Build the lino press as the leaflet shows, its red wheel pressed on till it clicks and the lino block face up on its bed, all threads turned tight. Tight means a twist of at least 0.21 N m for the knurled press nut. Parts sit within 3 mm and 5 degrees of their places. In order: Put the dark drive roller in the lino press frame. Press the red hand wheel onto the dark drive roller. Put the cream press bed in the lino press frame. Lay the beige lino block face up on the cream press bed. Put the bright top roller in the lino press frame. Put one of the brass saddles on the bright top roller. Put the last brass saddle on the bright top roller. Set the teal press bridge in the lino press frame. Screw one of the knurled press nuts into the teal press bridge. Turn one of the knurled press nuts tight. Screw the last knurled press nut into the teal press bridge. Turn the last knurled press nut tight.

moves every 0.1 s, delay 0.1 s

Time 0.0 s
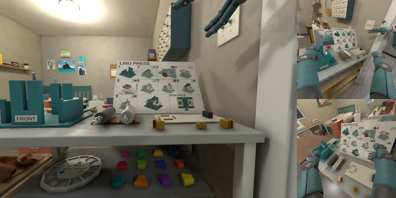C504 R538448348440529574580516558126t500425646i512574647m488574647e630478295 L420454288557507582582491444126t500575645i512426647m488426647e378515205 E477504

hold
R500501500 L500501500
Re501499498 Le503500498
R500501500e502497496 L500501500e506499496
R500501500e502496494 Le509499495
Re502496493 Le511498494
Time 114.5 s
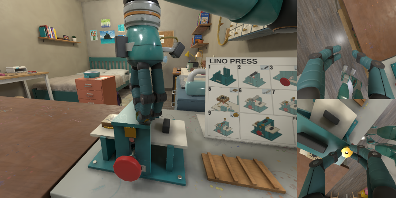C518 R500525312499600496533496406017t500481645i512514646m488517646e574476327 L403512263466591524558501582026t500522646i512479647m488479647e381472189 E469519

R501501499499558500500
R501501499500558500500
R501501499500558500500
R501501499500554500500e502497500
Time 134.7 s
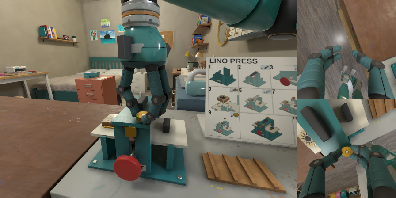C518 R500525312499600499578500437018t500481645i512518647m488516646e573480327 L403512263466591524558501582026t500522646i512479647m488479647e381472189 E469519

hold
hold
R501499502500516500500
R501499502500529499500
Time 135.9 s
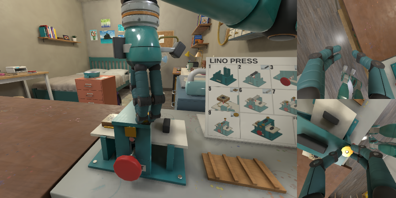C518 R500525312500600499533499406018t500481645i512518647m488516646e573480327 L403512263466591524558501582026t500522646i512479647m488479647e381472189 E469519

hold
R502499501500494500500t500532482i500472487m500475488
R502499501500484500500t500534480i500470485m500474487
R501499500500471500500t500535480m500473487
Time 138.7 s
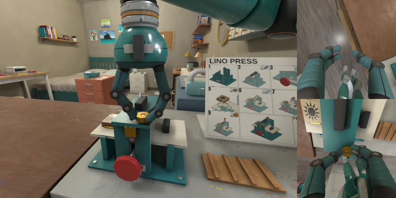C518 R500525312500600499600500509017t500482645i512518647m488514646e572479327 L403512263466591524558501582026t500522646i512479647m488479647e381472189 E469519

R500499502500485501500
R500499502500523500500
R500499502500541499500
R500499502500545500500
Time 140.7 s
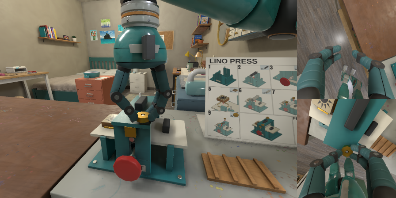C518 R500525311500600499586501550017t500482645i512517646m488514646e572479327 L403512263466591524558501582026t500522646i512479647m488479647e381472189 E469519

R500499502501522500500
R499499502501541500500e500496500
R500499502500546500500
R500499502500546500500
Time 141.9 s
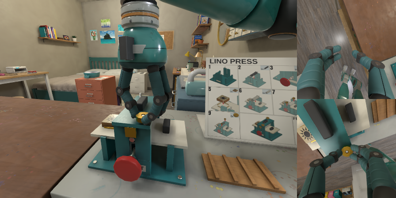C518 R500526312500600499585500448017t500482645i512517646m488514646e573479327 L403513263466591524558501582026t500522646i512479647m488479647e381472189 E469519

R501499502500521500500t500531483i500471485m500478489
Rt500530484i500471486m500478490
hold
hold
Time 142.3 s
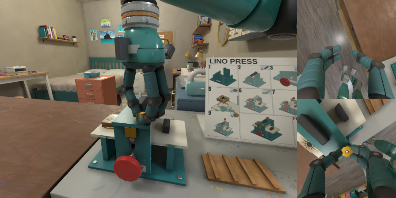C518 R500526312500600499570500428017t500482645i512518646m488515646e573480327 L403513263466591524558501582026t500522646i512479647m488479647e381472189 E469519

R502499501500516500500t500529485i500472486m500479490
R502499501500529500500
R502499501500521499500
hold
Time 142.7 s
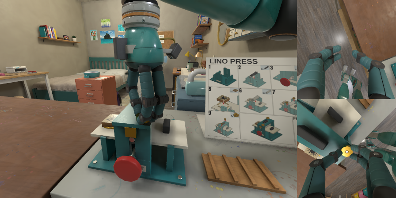C518 R500526312499600499550499413017t500482645i512517646m488515646e573480327 L403513263466591524558501582026t500522646i512479647m488479647e381472189 E469519

R502499501500501500500
hold
R502499501500503500500
R502499501500515499500
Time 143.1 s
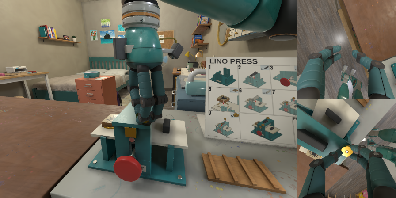C518 R500526312499600499547499412017t500482645i512517646m488515646e573480327 L403513263466591524558501582026t500522646i512479647m488479647e381472189 E469519

R502499501500526499500
R502499501501520500500
R502499501501508500500
hold
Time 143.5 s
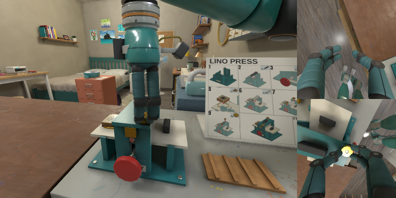C518 R500526312499600499522500402017t500482645i512517646m488515646e573480327 L403513263466591524558501582026t500522646i512479647m488479647e381472189 E469519

hold
R502499501500515500500
R502499500500528500500
R502499500500521499500
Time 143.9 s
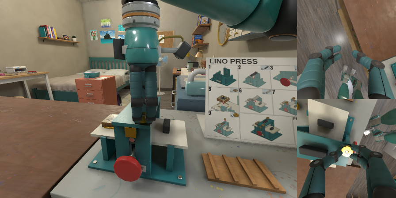C518 R500526312499600499501499400017t500482645i512517646m488515646e573480326 L403513263466591524558501582026t500522646i512479647m488479647e381472189 E469519

R502499500500508499500
R502499500500502500500
hold
Rt500522490i500479491m500484493
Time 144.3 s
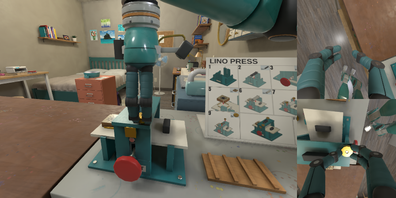C518 R500526312499600499494499400017t500482645i512518646m488515646e573480326 L403513263466591524558501582026t500522646i512479647m488479647e381472189 E469519

Rt500508497i500492497m500494498
R501498500t500499500i500501500m500501500
Rt500498500i500502500m500502500
R502497500t500497500i500503500m500503500
R502496501t500497500i500503500m500503500
R502494501500498500500t500494500i500505500m500507500
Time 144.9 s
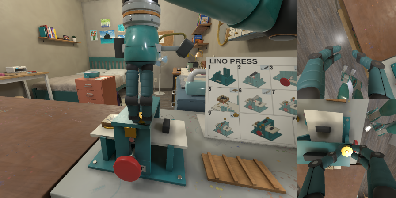C518 R501525312500600499493499400025t500478645i512521647m488520647e573480327 L403513263466591524558501582026t500522646i512479647m488479647e381472189 E469519

R504490503500494500500t500496500i500504500m500507500
R507485507500490501500
R512484513500485501500m500502500
R517487519500480501500
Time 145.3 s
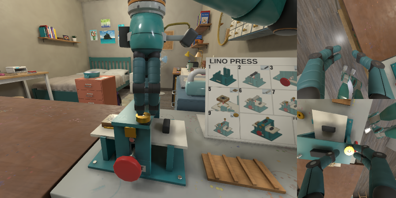C518 R503520315499600499504499400034t500474645i512525647m488526647e575477326 L403513263466591524558501582026t500522646i512479647m488479647e381472189 E469519

R521496527501475500500
R523503533502472499500
R524509536502471498500
R524512538502470498500
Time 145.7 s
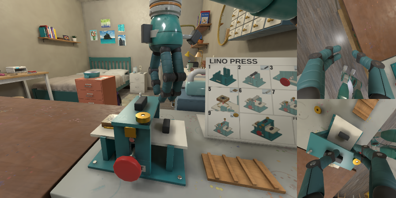C518 R512519327499600501541501409034t500474645i512525647m488526647e585475325 L403513263466591524558501582026t500522646i512479647m488479647e381472189 E469519

R524513539503470497500
R524513538503470497500
R523515537502471497500
R522516536502471497500
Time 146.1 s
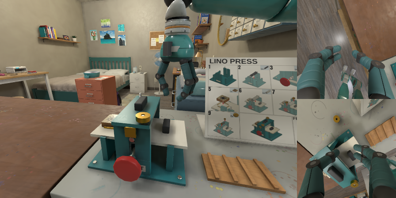C518 R523525346502600505579501439034t500474645i512525647m488526647e594475322 L403513263466591524558501582026t500522646i512479647m488479647e381472189 E469519

R518519531501470497500
R513522527500470498500
R508527522498470499500
R505529519497471500500
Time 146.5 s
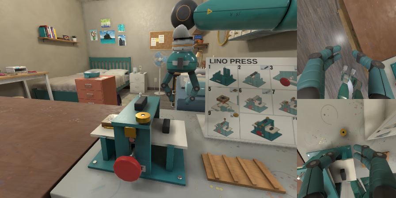C518 R529534357503600505596499473034t500474645i512525647m488526647e595477321 L403513263466591524558501582026t500522646i512479647m488479647e381472189 E469519

R502531516497471500500
R501530514497472500500
R500526511498476501500
R501521509499481501500
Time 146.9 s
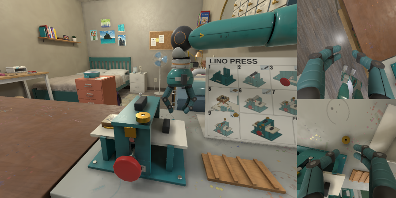C518 R530547363501600501599499515034t500474645i512525647m488526647e592482322 L403513263466591524558501582026t500522646i512479647m488479647e381472189 E469519

R500515506499487501500
R500508504499492500500
hold
R500501500
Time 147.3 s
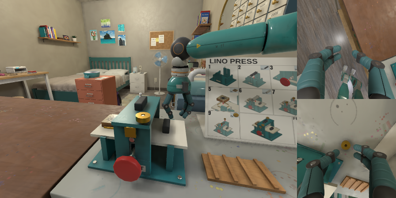C518 R530552366500600499595500532034t500474645i512525647m488526647e590486322 L403513263466591524558501582026t500522646i512479647m488479647e381472189 E469519

R500500500
hold
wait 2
R499504500t500496500i500504500m500503500
R497509501500499501500
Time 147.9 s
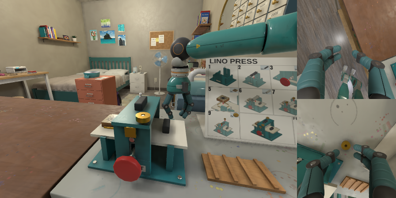C518 R530552366500600500595500532034t500474645i512525647m488526647e590486322 L403513263466591524558501582026t500522646i512479647m488479647e381472189 E469519

R497513501m500503500
R497513501
R498513501
R500512500
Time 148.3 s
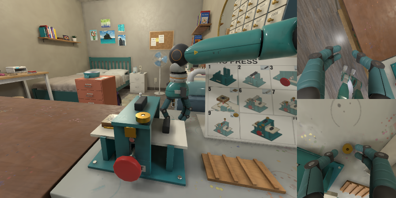C518 R529558366499600500595501532041t500470645i512529647m488529647e588489322 L403513263466591524558501582026t500522646i512479647m488479647e381472189 E469519

R501509500
R500505500
hold
hold
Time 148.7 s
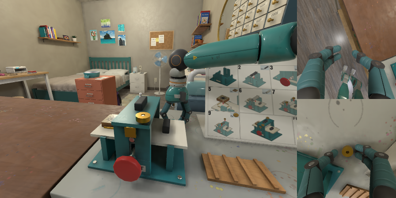C518 R529561366500600500595501532042t500470645i512529647m488529647e588490322 L403513263466591524558501582026t500522646i512479647m488479647e381472189 E469519

R500500500
hold
Rt500504500i500495500m500495500
R500500501501500500500t500512500i500487500m500488500
R500501502501500499500m500488500
Ri500492500m500493500
Rt500508497i500493497m500493497
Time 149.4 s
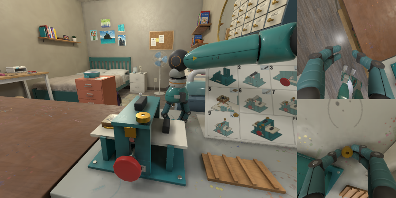C518 R529561367500600501595500532023t500479646i512519647m488520647e588490322 L403513263466591524558501582026t500522646i512479647m488479647e381472189 E469519

Rt500521490i500485493m500483493
Rt500532482i500476488m500474488
Rt500529485i500479491m500476490
R500500500t500523489i500483494m500478491
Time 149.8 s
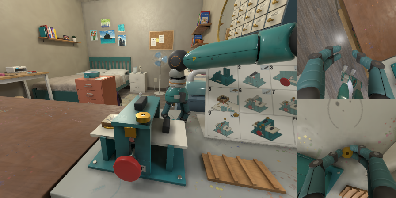C518 R529561367500600501595499532016t500483644i512514644m488519646e587490322 L403513263466591524558501582026t500522646i512479647m488479647e381472189 E469519

R500499500i500487495m500477491
R500496500500499500500
R499491501500497500500
R498482502500493501500
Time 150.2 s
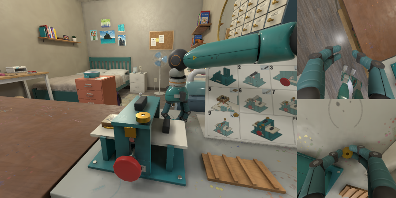C518 R529560367500600501594499534017t500483644i512514645m488519647e588489322 L403513263466591524558501582026t500522646i512479647m488479647e381472189 E469519

R497472502499488501500
R497461503499483501500
R494453504500478501500t500524488i500485494m500475489
R490452503500474501500t500527486i500483493m500472488
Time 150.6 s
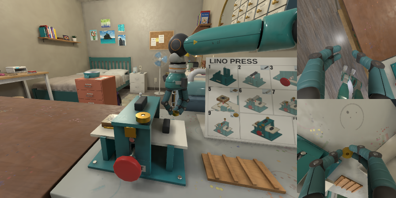C518 R528547368499600500585501552017t500483644i512514645m488519647e588485323 L403513263466591524558501582026t500522646i512479647m488479647e381472189 E469519

R486456499499472501500t500530483i500480491m500470485
R481463494499471500500t500531482i500479491m500469485
R476470490499470500500t500532482m500468485
R471477486499470499500t500531482
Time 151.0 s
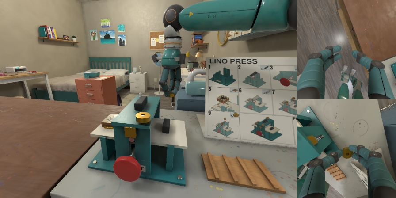C518 R521529367498600499556502583016t500483643i512513645m488520646e584477325 L403513263466591524558501582026t500522646i512479647m488479647e381472189 E469519

R468481483499471499500
R468485482500471500500t500530483i500481491m500468484
R470487483500471500500
R473489485500472500500t500529484i500482492
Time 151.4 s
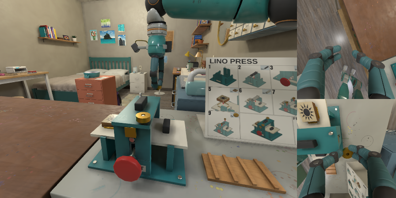C518 R507521359499600498515502599015t500484643i512513645m488520647e575474327 L403513263466591524558501582026t500522646i512479647m488479647e381472189 E469519

R476492487501473500500
R480495489501477500500
R485497492501482500500
R491498495501487500500
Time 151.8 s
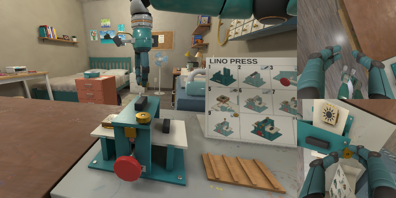C518 R497518354500600499474501597015t500484643i512513645m488520647e566472327 L403513263466591524558501582026t500522646i512479647m488479647e381472189 E469519

R495499497501492500500
hold
hold
R500500500t500528485i500483493
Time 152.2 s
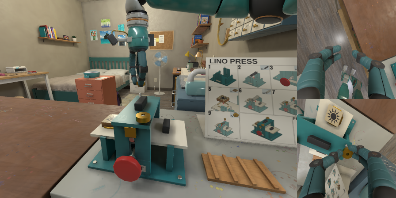C518 R496517353500600500467500595015t500484643i512513645m488520647e565472328 L403513263466591524558501582026t500522646i512479647m488479647e381472189 E469519

hold
hold
R500501499
R499503498501500499500
R499505498502500499500
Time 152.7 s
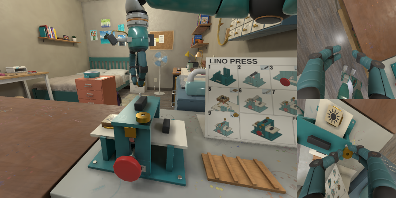C518 R496518353500600500468500595015t500484643i512513645m488520647e565472327 L403513263466591524558501582026t500522646i512479647m488479647e381472189 E469519

R499505498503499499500
R499505498503499499500
R499505498503500499500
R499506498t500527486i500484493m500469485
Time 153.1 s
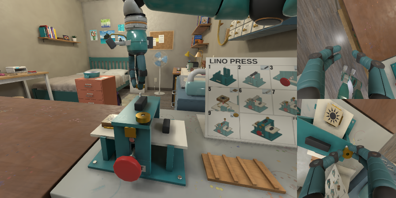C518 R495520352502600504467497594015t500484643i512513645m488520647e565473327 L403513263466591524558501582026t500522646i512479647m488479647e381472189 E469519

R499506499
R500505500t500522490i500488495m500473487
R500505500t500518493i500491497m500476489
R500505500
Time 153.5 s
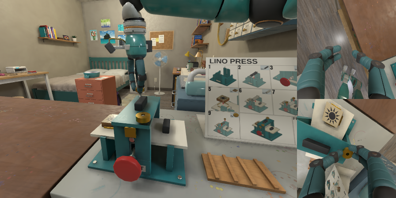C518 R495522351502600506467495594016t500483644i512513645m488520647e565474327 L403513263466591524558501582026t500522646i512479647m488479647e381472189 E469519

R500506499t500519492i500492497
R500506499t500523489i500489495m500475488
R499504499t500525487i500487494m500473487
R499503499t500527486i500485494m500471486
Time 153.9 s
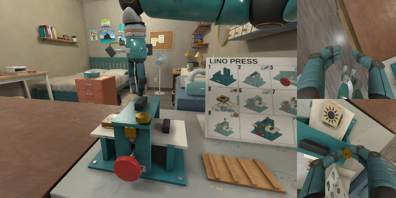C518 R495524352502600506467495594016t500483644i512513645m488519646e565475327 L403513263466591524558501582026t500522646i512479647m488479647e381472189 E469519

Ri500486494
Rm500470485
hold
R499500499500504500500
R499500500500523500500
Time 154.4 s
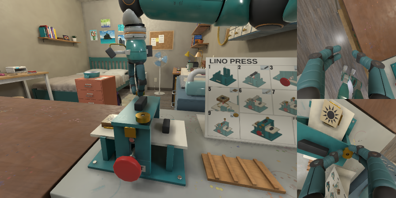C518 R495525352502600506468495595015t500483644i512512645m488520646e565475327 L403513263466591524558501582026t500522646i512479647m488479647e381472189 E469519

R499500500500544500500
R499500500500554500500
R499500500500556500500
R499500500500556500500
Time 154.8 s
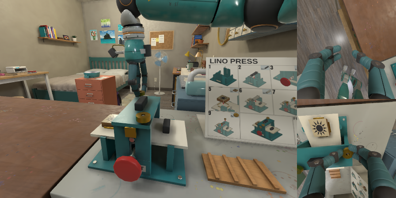C518 R495525352505600503530496595015t500484644i512513645m488520646e563476327 L403513263466591523558501582026t500522646i512479647m488479647e381472189 E469519

R499500500500557500500
R500500499500557500500
R500500499500556500500
R500500498499557500500
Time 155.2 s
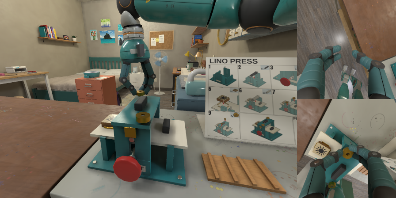C518 R495525353506600498591496542015t500484644i512513645m488520646e560477327 L403513263466591524558501582026t500522646i512479647m488479647e381472189 E469519

R500500497499557500500
R499500497500556500500
R499500496500556500500
R499500496500556500500
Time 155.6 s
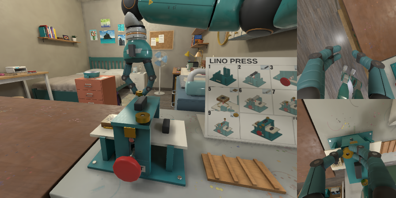C518 R496525354503600494592495460015t500484644i512513645m488520646e561478327 L403513263466591524558501582026t500522646i512479647m488479647e381472189 E469519

R498500496499556500500
R497500495499557501500
R497500495500556501500
R496500495500556501500
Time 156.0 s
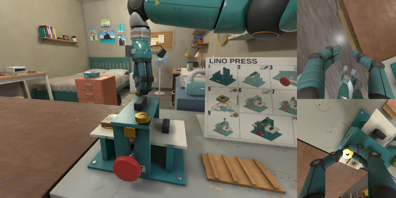C518 R497525354497600493532494405015t500484644i512513645m488520646e564479327 L403513263466591524558501582026t500522646i512479647m488479647e381472189 E469519

R496500496500556501500
R495500496500556501500
R494500496500557500500
R494500497500557501500
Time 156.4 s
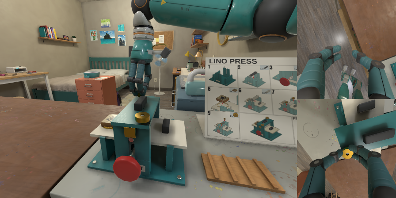C518 R497525353494600497452495413015t500483644i512513645m488520646e568481327 L403512263466591524558501582026t500522646i512479647m488479647e381472189 E469519

R494500497500556501500
R494500498500556501500i500488495
R494500499500553501500e496507500
R495500500500534501500
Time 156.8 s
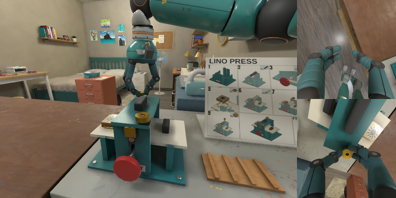C518 R497525352494600503401495485015t500483644i512512645m488519646e569483327 L403512263466591524558501582026t500522646i512479647m488479647e381472189 E469519

R496500500500513501500
hold
hold
R497499501t500520491i500491497m500477490
R497498501500499500500t500507497i500497499m500492497
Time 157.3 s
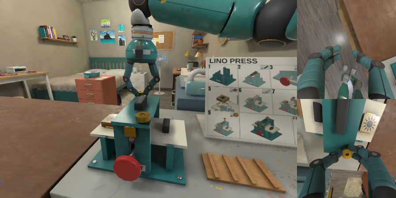C518 R497525352495600503400495496015t500483644i512512645m488519646e569483327 L403512263466591524558501582026t500522646i512479647m488479647e381472189 E469519

R497497501498496498500t500499500i500501500m500501500
R497496502497490495500t500498500i500502500m500502500
R498495502498471496500t500498500i500504500m500504500
R498494502499451499500t500498499i500505500m500505500e498485501
